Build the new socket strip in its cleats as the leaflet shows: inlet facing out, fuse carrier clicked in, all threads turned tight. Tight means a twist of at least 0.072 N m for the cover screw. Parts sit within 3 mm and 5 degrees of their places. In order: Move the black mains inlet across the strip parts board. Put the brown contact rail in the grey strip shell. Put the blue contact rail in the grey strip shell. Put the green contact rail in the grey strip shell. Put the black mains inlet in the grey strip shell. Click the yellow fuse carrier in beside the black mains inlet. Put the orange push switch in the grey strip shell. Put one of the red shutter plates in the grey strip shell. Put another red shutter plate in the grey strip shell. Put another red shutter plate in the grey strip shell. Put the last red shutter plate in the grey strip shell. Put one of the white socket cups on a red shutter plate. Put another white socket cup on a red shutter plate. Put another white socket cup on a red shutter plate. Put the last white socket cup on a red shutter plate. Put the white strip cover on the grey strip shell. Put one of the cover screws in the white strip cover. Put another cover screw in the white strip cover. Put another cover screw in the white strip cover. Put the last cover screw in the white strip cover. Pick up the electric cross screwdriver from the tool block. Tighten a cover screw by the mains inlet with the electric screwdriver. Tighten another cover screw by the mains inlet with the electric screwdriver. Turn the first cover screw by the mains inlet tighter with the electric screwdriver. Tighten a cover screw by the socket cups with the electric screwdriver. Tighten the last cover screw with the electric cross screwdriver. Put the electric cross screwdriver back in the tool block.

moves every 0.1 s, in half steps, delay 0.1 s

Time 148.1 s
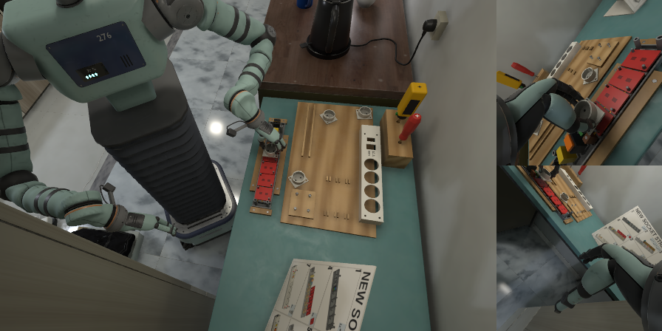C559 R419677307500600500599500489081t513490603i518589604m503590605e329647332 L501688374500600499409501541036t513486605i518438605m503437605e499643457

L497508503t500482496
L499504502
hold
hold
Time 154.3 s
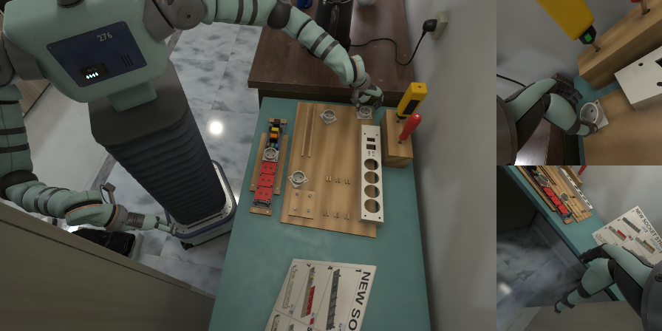C559 R419677307500600500599500489081t513490603i518589604m503590605e329647332 L590692416500600500401500486052t513493605i518428605m504429605e512622458

hold
L496498501
L498510501
L499522502
L498520501
L498512501
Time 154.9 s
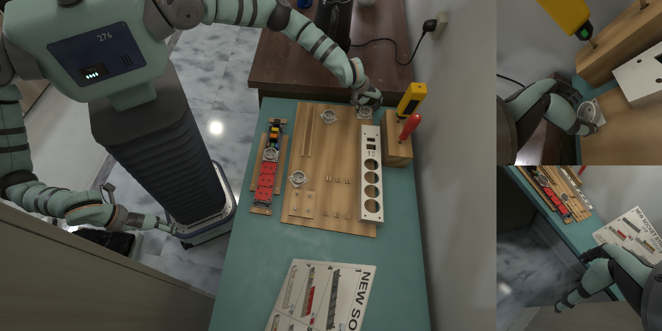C559 R419677307500600500599500489081t513490603i518589604m503590605e329647332 L590695416500600500401500486052t513493605i518428605m504429605e512624457

L498504501
hold
hold
Lt500498500i500502500m500503500
Lt500492500i500508500m500508500
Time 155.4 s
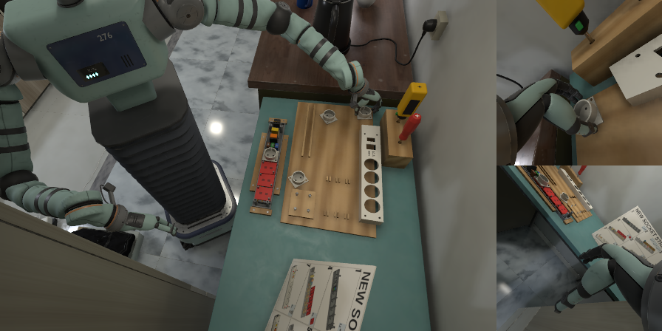C559 R419677307500600500599500489081t513490603i518589604m503590605e329647332 L590697416500600500401500486052t513493605i518428605m504429605e512626456

Lt500499500i500502500m500502500
Lt500495500i500503500m500502500
Lt500499500i500503500m500503500
Lt500496500i500505500m500505500
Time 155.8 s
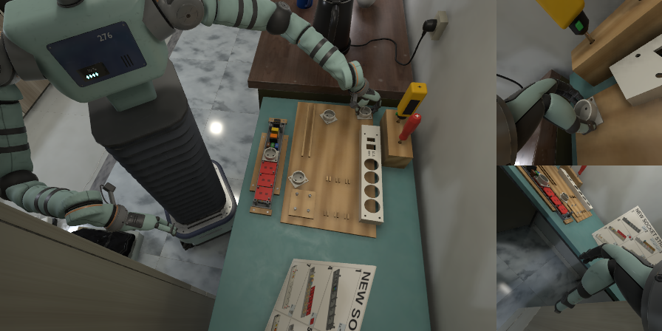C559 R419677307500600500599500489081t513490603i518589604m503590605e329647332 L590697416500600500401500486042t513488605i518433606m504433605e512626456

Lt500496500i500505500m500505500
Lt500498500i500502500m500501500
Lt500491499i500505499m500502499
Lt501485497i500508498m500504498
Lt501483496i500509498m500505498
Lt501489498i500506499m500504499
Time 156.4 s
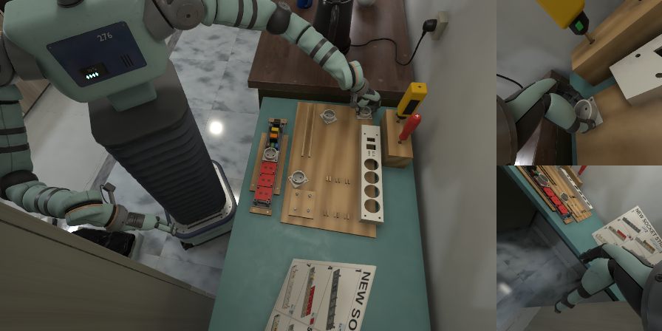C559 R419677307500600500599500489081t513490603i518589604m503590605e329647332 L590697416500600500401500486037t513486605i518437605m504436605e512626456

L496496501t500490498i499506499
hold
hold
L496476501
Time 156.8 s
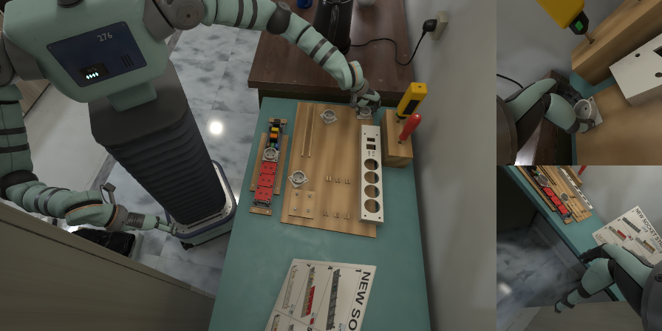C559 R419677307500600500599500489081t513490603i518589604m503590605e329647332 L590697416500600500401500486036t513486604i518437605m504436605e511626456

L491454497
L471442486e504462528
L448442474i500507499e503458530
L425462460500502500500t501487498i500508499
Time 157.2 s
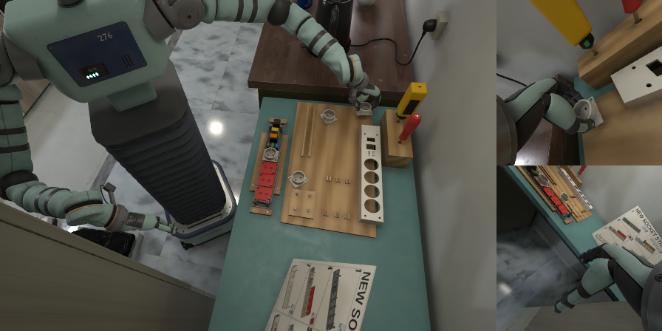C559 R419677307500600500599500489081t513490603i518589604m503590605e329647332 L586688414500600500401500486036t513486604i518437605m504436605e512620460

L412482449500504500500t501485498i500509499m500505499
L407494447500504500500t501485497i499509498
L407498447501504502500
L407498447499504502500m500506499
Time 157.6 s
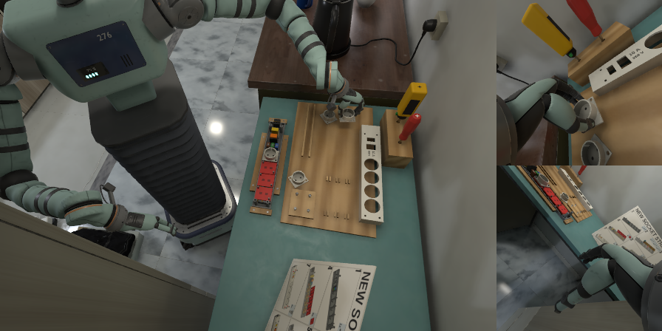C559 R419677307500600500599500489081t513490603i518589604m503590605e329647332 L567685403501600500401501488036t513485604i518437605m503436605e511618465

L405498447499506502500
L405498447
L404498445500504500500
L404498445500504500500e495540468
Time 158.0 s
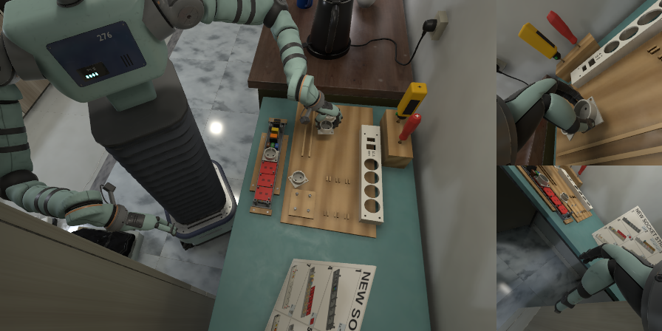C559 R419677307500600500599500489081t513490603i518589604m503590605e329647332 L547685391501600500400501492036t513485604i517437605m503436605e509624463

L406496445499504502500
L407496447499504502500
L407498447500504500500
L407498447500506500500t500490499i500506499m501504499
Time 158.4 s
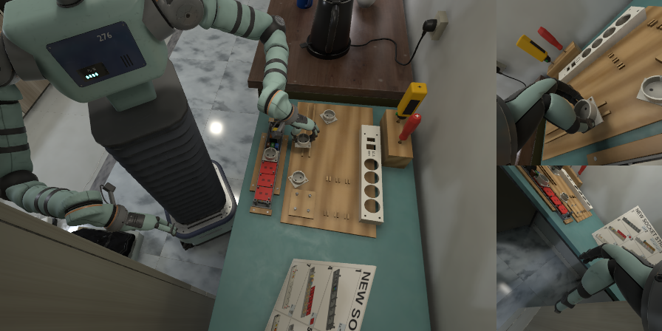C559 R419677307500600500599500489081t513490603i518589604m503590605e329647332 L526685379500600499400500495036t513485604i517437605m503436605e507635455

L407496449e467560441
L410496450500504500500
L416498450500504500500e440566441
L435506463e437558456
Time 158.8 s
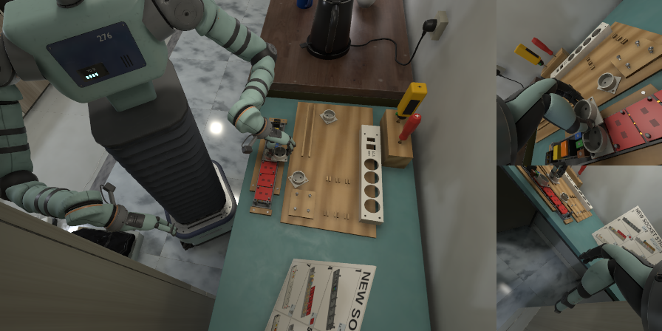C559 R419677307500600500599500489081t513490603i518589604m503590605e329647332 L507685367501600499400501498037t513486605i518437605m504436605e499649442

L456516478501502502500e449540476
L476518490e472520492
L491514498e489506499
L501510502e492504502
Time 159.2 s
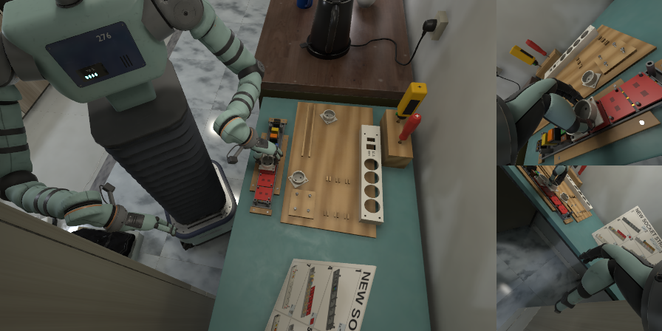C559 R419677307500600500599500489081t513490603i518589604m503590605e329647332 L498688363500600500400500499037t513486605i518437605m504436605e488658435

L501504502e492506502
Le496504501
hold
hold
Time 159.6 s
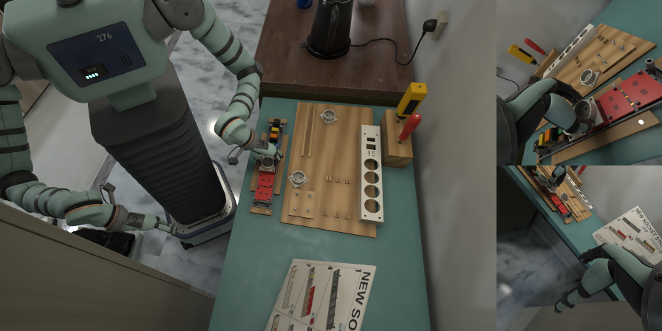C559 R419677307500600500599500489081t513490603i518589604m503590605e329647332 L498690363500600500400500499037t513486605i518437605m504436605e487659436

L500502500500502500500
L500506500500504500500
L500504500500504500500
L501502502500504500500
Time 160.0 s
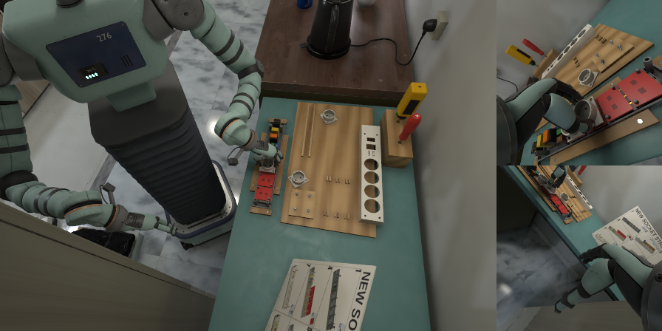C559 R419677307500600500599500489081t513490603i518589604m503590605e329647332 L498691362500600500400500501037t513486605i518437605m504436605e488658436

hold
L498498501500498500500
L498500501500494500500
L498500501500494500500
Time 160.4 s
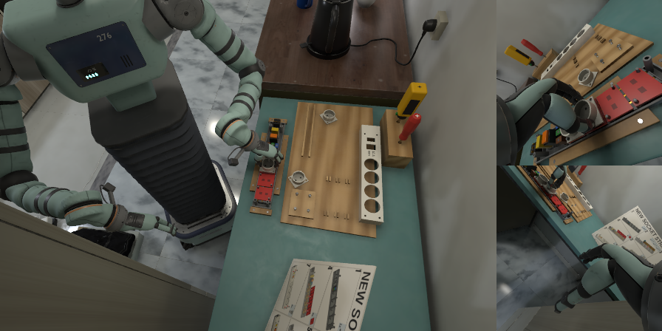C559 R419677307500600500599500489081t513490603i518589604m503590605e329647332 L499691362500600500400500501037t512486605i518437605m504436605e489658436

L498500501500498500500
L499498502500504500500
hold
hold
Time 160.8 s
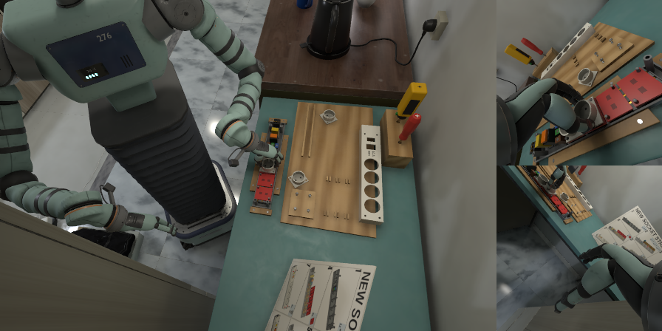C559 R419677307500600500599500489081t513490603i518589604m503590605e329647332 L499692363500600500400500501037t512486605i518437605m504436605e488658436

hold
L498502501
L498506501500498500500
L498504501
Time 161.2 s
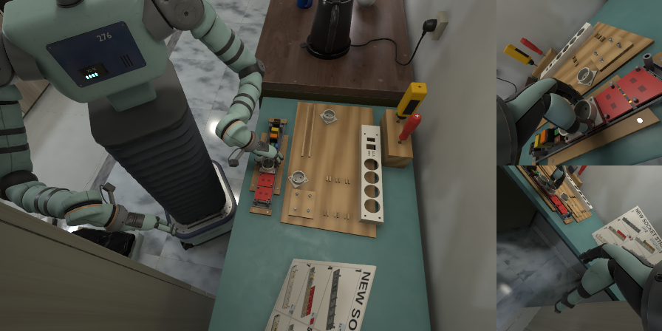C559 R419677307500600500599500489081t513490603i518589604m503590605e329647332 L499693363500600500400500501037t512486605i518437605m504436605e488658436

L498500501t501492499i500504499m500503499
L498498501t500497500i500501500m500501500
Lt500501500i500499500m500499500
Lt500501500i500499500m500499500
Lt500502500i500498500m500498500
Lt500503500i500498500m500498500
Lt500505500i500495500m500495500
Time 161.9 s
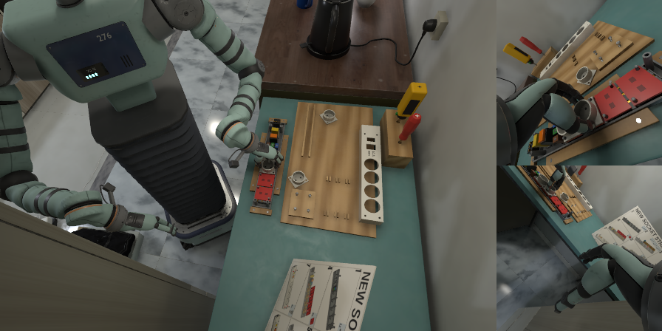C559 R419677307500600500599500489081t513490603i518589604m503590605e329647332 L498693362499600500400499500041t512488605i518435605m504434605e488658436

Li500495500m500495500
Li500496500
hold
hold
hold
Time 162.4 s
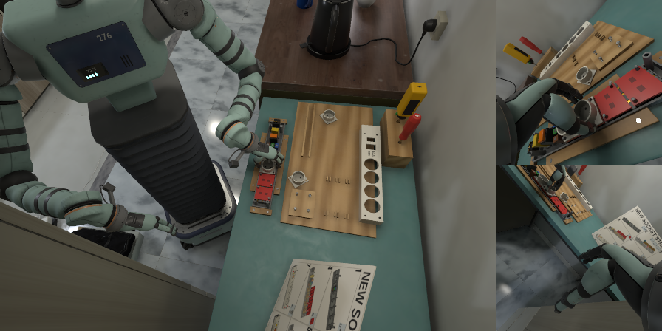C559 R419677307500600500599500489081t513490603i518589604m503590605e329647332 L498693362499600500400499500051t512493605i518430605m503429605e488658436

hold
hold
L499498502
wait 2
L501482502
L501466502
L498464501
L496468501e469518493
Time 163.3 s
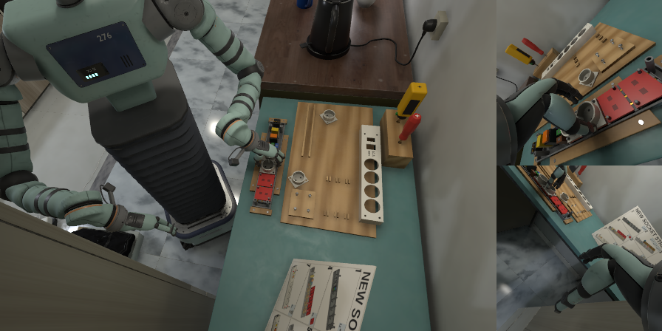C559 R419677307500600500599500489081t513490603i518589604m503590605e329647332 L499690363499600500400499500051t512493605i518430605m503429605e487659436

L496476501e470516492
L499484502
L501488502
hold
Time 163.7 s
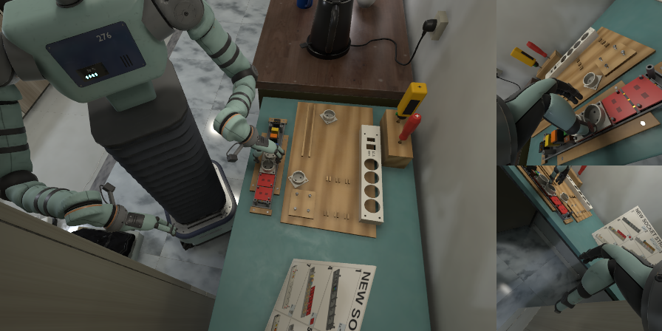C559 R419677307500600500599500489081t513490603i518589604m503590605e329647332 L498685363499600500400499500051t512493605i518429605m503429605e482661435

L498496501
L498496501
hold
hold
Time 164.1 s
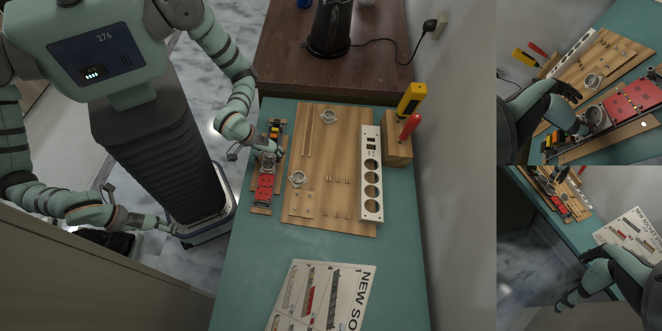C559 R419677307500600500599500489081t513490603i518589604m503590605e329647332 L499684362499600500400499500051t512493605i518429605m503429605e481662434

hold
Le468516497
Le437528492
Le428528489
Le427522487
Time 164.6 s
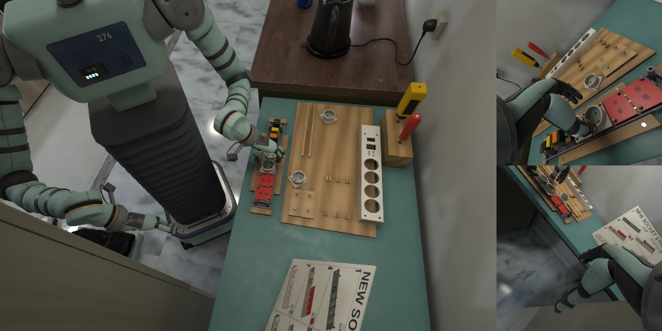C559 R419677307500600500599500489081t513490603i518589604m503590605e329647332 L499684362499600500400499500051t512493605i518429605m503429605e475665433

Le430518484
Le455510489
hold
hold
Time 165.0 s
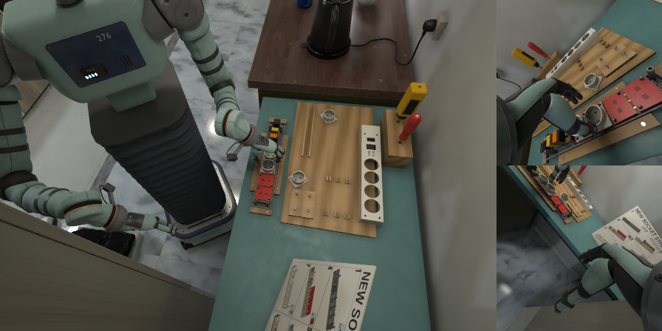C559 R419677307500600500599500489081t513490603i518589604m503590605e329647332 L498684362499600500400499501051t512493605i518429605m503429605e461669430

hold
L506478505499502498500i500499500
L514456506499506498500
L535438512500516500500
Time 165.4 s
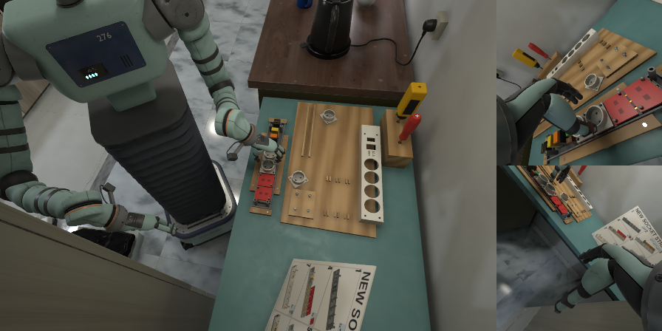C559 R419677307500600500599500489081t513490603i518589604m503590605e329647332 L499683363500600500400500501051t512493605i518429605m503429605e461669430

L558428518500526500500
L570426523500530500500e563484502
L575428527500532500500e572478510
L581440538500536500500
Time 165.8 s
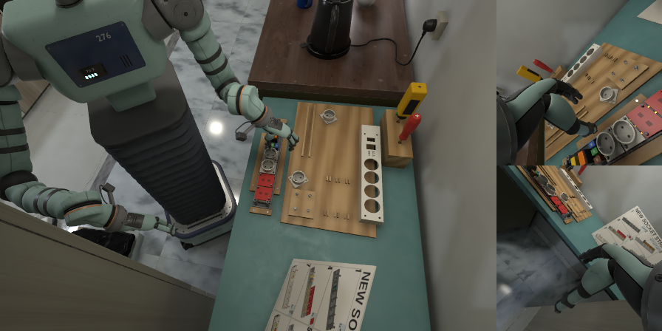C559 R419677306500600500599500489081t513490603i518589604m503590605e329647332 L510669366499600500402500518051t512493605i518429605m503429605e469667429

L582454548499540498500
L583472559499542498500
L581488567500542500500
L576506571500542500500
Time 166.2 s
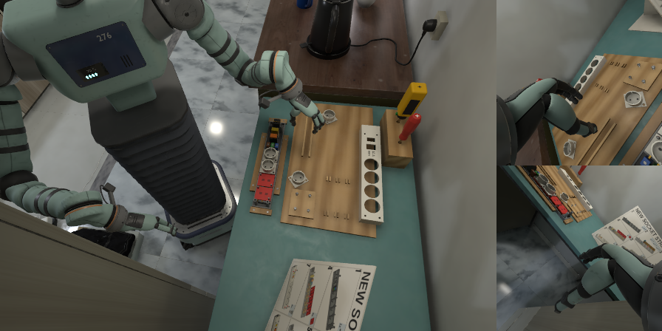C559 R419677307500600500599500489081t513490603i518589604m503590605e329647332 L529659376500600500412500547051t512493605i518429605m504429605e485659442

L570522573499540498500e501478571
L562536575499538496500e483490553
L552550574499536498500e479496542
L539562572501532498500e476500532
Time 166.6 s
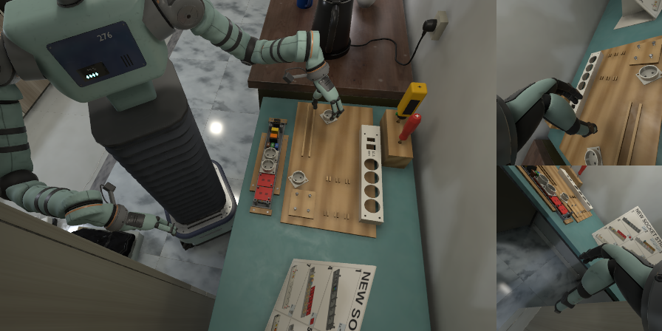C559 R419677307500600500599500489081t513490603i518589604m503590605e329647332 L545664392500600500430500571051t512493605i518429605m503429605e487653458

L532570570501528498500e476504524
L527572569499526498500e482502516
L524570566499526498500e490502509
L517556549502520499500e496502501
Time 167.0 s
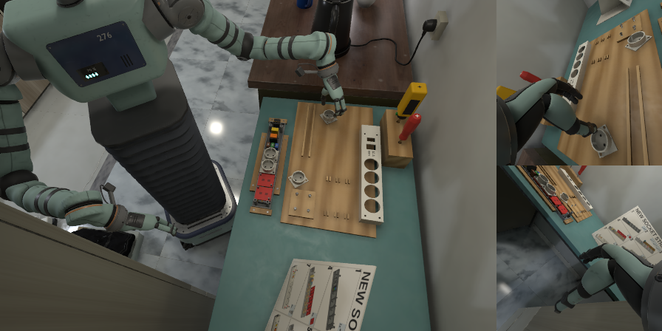C559 R419677307500600500599500489081t513490603i518589604m503590605e329647332 L554680407500600499448501585051t512493605i518429605m503429605e482653464

L510542533502512499500
L505528515501506498500
L500516506
L498508501
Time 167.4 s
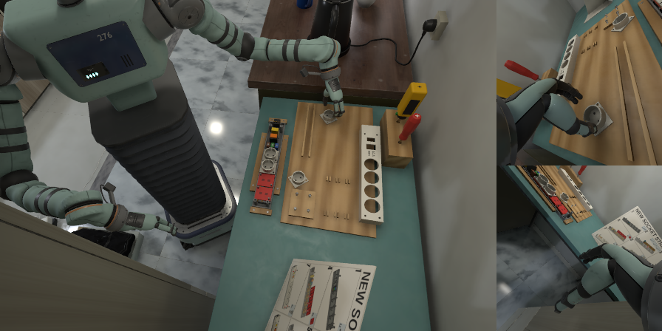C559 R419677307500600500599500489081t513490603i518589604m503590605e329647332 L557690415500600499457501590051t512493605i518429605m503429605e482654463

L498502501
hold
hold
hold
